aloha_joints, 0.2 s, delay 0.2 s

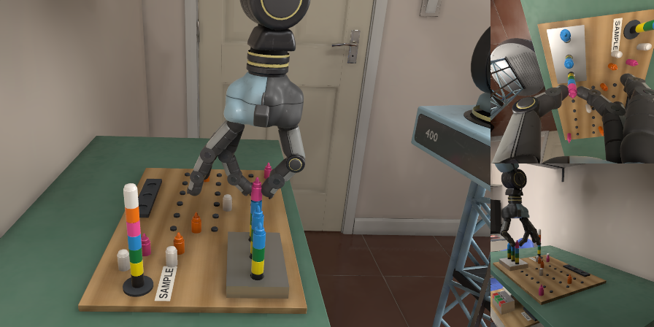R joints -9 17 -7 133 3 29 19, 526 15 139, 3 -1 -100, 94 -34 3, 12, tips 0 -18 175, 30 95 176, 0 17 177, -30 95 176. Torso joints 506. Camera 679 599 425, -20 -90 -39, -98 21 3
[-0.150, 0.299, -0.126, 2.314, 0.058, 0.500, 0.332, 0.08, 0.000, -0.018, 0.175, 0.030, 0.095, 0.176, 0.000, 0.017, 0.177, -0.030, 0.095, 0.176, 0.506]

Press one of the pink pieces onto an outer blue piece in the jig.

[-0.143, 0.330, -0.120, 2.319, 0.066, 0.465, 0.322, 0.00, 0.000, 0.013, 0.158, 0.030, 0.096, 0.176, 0.000, -0.030, 0.148, -0.030, 0.096, 0.176, 0.506]
